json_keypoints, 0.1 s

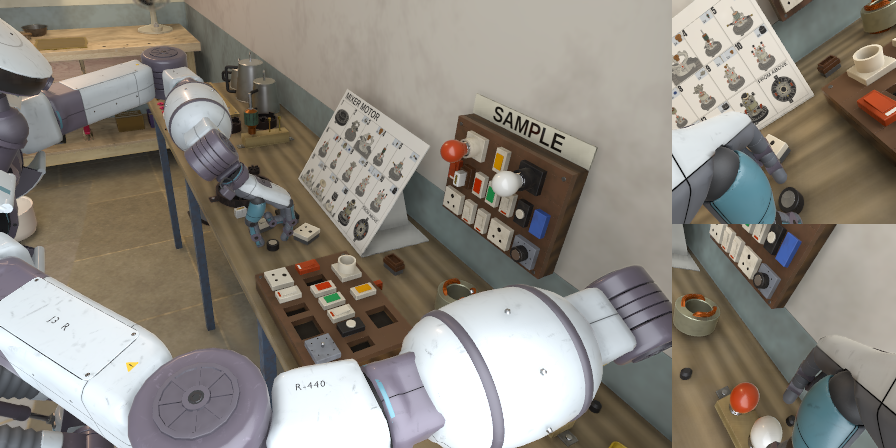R 869 -623 114, 0 1 -100, 87 50 1, 32, tips 21 21 153, 21 94 155, 9 54 93. L 624 6 32, 0 1 -100, -100 -1 0, 23, tips 21 -28 153, 22 -88 155, 8 -54 93. Camera 314 -902 686, 39 74 -54, 90 -44 4
{"right": {"points": [868.6, -624.3, 233.6, 846.4, -636.3, 113.4, 892.0, -610.3, 113.8], "thumb": [21.0, 21.4, 153.3], "index": [21.4, 94.5, 154.8], "middle": [8.5, 54.0, 92.9]}, "left": {"points": [624.1, 5.6, 152.4, 603.0, 6.0, 32.3, 645.7, 6.4, 32.4], "thumb": [21.2, -27.9, 152.9], "index": [22.3, -87.9, 154.7], "middle": [8.4, -54.2, 92.8]}}

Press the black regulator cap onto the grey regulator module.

{"right": {"points": [868.4, -624.4, 233.8, 846.2, -636.4, 113.6, 891.7, -610.4, 114.1], "thumb": [21.1, 21.1, 153.3], "index": [21.2, 94.8, 154.8], "middle": [8.5, 54.6, 92.5]}, "left": {"points": [624.0, 5.6, 143.4, 606.6, 6.1, 23.3, 642.2, 6.4, 23.4], "thumb": [21.2, -32.9, 152.9], "index": [22.3, -83.1, 154.7], "middle": [8.3, -54.6, 93.3]}}
